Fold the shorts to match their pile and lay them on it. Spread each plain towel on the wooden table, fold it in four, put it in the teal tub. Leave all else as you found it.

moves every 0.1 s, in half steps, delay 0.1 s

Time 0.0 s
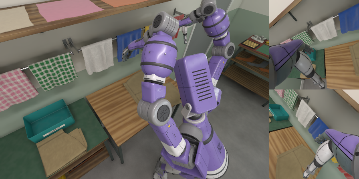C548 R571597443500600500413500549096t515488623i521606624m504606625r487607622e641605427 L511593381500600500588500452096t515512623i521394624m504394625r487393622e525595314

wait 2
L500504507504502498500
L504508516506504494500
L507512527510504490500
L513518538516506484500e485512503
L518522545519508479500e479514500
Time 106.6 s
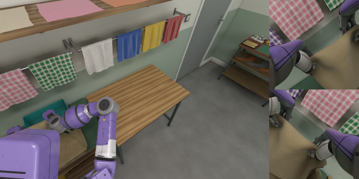C548 R371697357468591527430458557003t523542623i526561626m505558625r488555622e475638344 L341697334478591535549542424004t514459622i516439625m504440625r487443622e326678233

R503532495502500501500 L505532496503500502500
R511532485505500503500 L510532487503500502500
R516534480 L514534480503500502500
R516532480502500504500e504522505 L517532478505500503500e500516484
R516532480504500505500 L517532478
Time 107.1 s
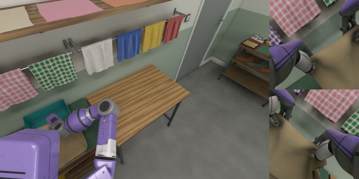C548 R373706354466590529430455556003t523542623i526561626m505558625r488555622e475645346 L343706331476589538548545425004t514458622i516439625m504440625r487443622e327683230

R516530480505500503500 L515530479502498504500
R515530479505500503500 L516532480504498505500
R515530479505500503500 L516530480505500503500
R516530480503500502500 L516530480503500502500
R517530478503500502500 L517530478503500502500
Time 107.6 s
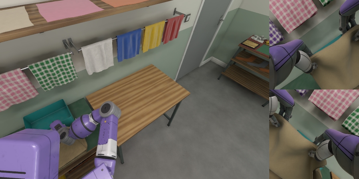C548 R378714349464587533432451554003t523542623i526561626m505558625r488555622e476653347 L347714326473587541547549427004t514458622i516439625m504440625r487443622e327689226

R517530478504498505500i493476490e500524500 L517530478504500505500
R517530478504498505500m500489495 L516530477504500505500
R517530478505500503500m500488494r500498500 L516530477505500503500
R519530476505500503500t497535481i489479491 L517530478505500503500
R517528475505500503500t497536480m500488494r500497499 L517528478505500503500e505516487
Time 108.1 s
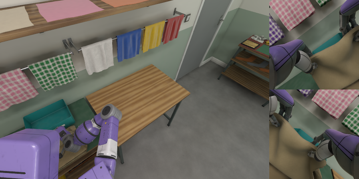C548 R382722343461584537434446552003t524540624i530559626m504558625r488554622e476660347 L352722319470584545545554429004t514458622i516439625m504440625r487443622e329695221

R519530476503500502500i492476489 L519528476
R517530478503500502500i499473488r500499500e509544496 L517528478502500504500
R517528478505500503500 L517528478504500505500
R519528476505500503500i496474489 L519528476505500503500
R517528475504500505500e507542492 L517530475505498503500
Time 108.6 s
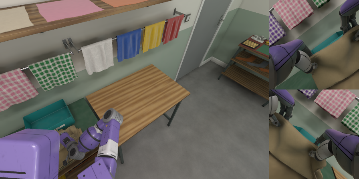C548 R387730337458581541435442549002t522542623i521562626m503557625r488552622e477670346 L357730313468581548543558431004t514458622i516439625m504440625r487443622e331700217

R519530476504500505500e515550490 L519530476505498503500
R520530477e510542490 L520530477505500503500
R519528476503500502500 L519528476504500505500
R517528475505500503500 L516528477502500504500
R516530477505500503500e507540488 L517530478503500502500
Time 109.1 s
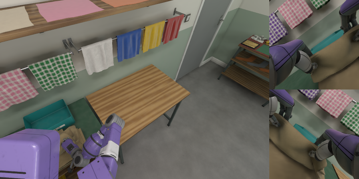C548 R392737330456578544437438547002t521542623i521562626m503557625r488552622e479681344 L362738307465578552541562434004t514458622i516439625m504440625r487443622e335705212

R517528478504500505500e514544483 L517528478505500503500
R516526480504500505500i499473488e511536485 L516526480505500503500
R515524481503500502500 L514524480503500502500
R511520485502500501500 L511520485502500501500
R508514491502500501500 L506516490501500503500
